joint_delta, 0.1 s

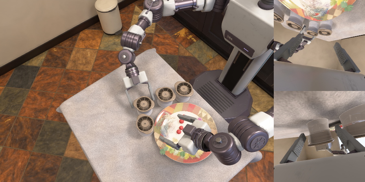R joints 94 30 -95 64 -37 36 70, 703 -50 902, 23 81 -55, -96 28 1, 96. L joints 118 30 -130 54 -17 64 87, 704 158 1016, 19 -74 -64, 97 24 0, 104. Torso joints 553. Camera 898 319 1771, -21 -44 -87, -81 58 -9

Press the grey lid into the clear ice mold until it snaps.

R523540502522476522493508
